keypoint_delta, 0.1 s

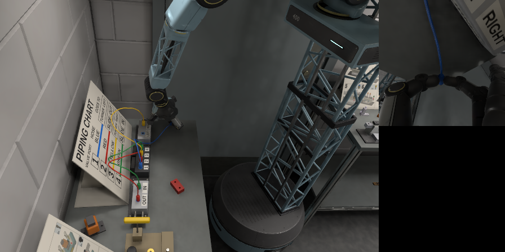R 3 924 993, 28 92 28, -70 -1 72, 6, tips 0 -17 157, 30 112 167, 0 13 160, -30 107 170. Camera 955, 6 68 73, 100 -9 0

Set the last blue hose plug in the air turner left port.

R506463506476510487489508481t500507496i500492505m500488493r500492505
